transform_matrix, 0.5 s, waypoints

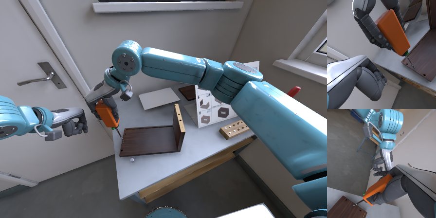R 473 127 1000, 1 6 -100, 16 99 6, 37, tips 14 17 128, 22 69 129, 2 68 131. L 470 231 938, 0 0 -100, -97 26 0, 0, tips 21 -44 80, 18 -46 124, 6 -43 74. Base. Head -12 45. Camera 178 -16 1291, 69 -14 -71, -20 -98 0
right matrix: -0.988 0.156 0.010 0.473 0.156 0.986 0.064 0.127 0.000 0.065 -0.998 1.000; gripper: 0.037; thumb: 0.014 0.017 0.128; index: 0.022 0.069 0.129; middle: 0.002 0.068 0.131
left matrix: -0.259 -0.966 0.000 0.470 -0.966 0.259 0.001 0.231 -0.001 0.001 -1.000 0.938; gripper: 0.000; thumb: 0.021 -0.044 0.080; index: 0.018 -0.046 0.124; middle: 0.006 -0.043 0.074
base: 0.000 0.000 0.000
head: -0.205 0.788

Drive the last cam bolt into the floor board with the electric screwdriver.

right matrix: -0.988 0.156 0.010 0.472 0.156 0.986 0.064 0.128 0.000 0.065 -0.998 0.997; gripper: 0.022; thumb: 0.014 0.035 0.126; index: 0.021 0.059 0.127; middle: 0.004 0.056 0.127
left thumb: 0.022 -0.044 0.081; index: 0.017 -0.048 0.125; middle: 0.006 -0.043 0.075
head: -0.207 0.787
